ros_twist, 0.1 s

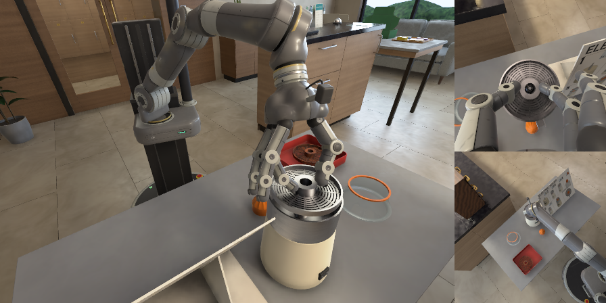R 810 280 246, 53 -3 -85, -6 -100 0, 35, tips 0 -31 175, 30 95 176, 0 27 178, -30 95 176. Camera 1097 63 536, -81 20 -55, 27 96 -6

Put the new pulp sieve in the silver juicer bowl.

twist: {linear: {x: 0.001, y: 0.003, z: -0.016}, angular: {x: 0.00, y: 0.00, z: 0.00}}
gripper: {position: 0.020}
thumb: {thumb_x: 0.000, thumb_y: 0.000, thumb_z: 0.000}
index: {index_x: 0.000, index_y: 0.000, index_z: 0.000}
middle: {middle_x: 0.000, middle_y: 0.000, middle_z: 0.000}
ring: {ring_x: 0.000, ring_y: 0.000, ring_z: 0.000}
